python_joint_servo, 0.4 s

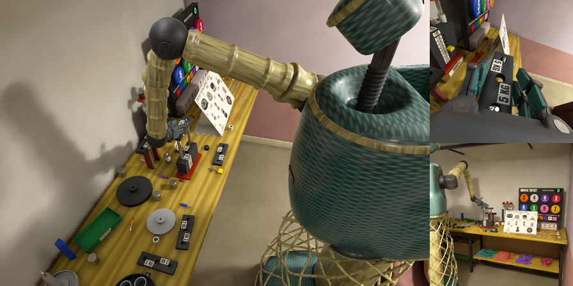R joints 121 1 -11 107 -67 -59 -19, 609 -521 309, -30 -84 -45, -94 34 1, 56. Torso joints 835. Base. Camera 407 550 1194, 3 -72 -69, -100 3 -7
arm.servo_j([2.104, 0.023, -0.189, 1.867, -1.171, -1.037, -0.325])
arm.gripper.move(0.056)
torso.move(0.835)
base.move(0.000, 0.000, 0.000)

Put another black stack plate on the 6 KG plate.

arm.servo_j([2.028, 0.022, -0.183, 1.830, -1.178, -1.027, -0.283])
arm.gripper.move(0.046)
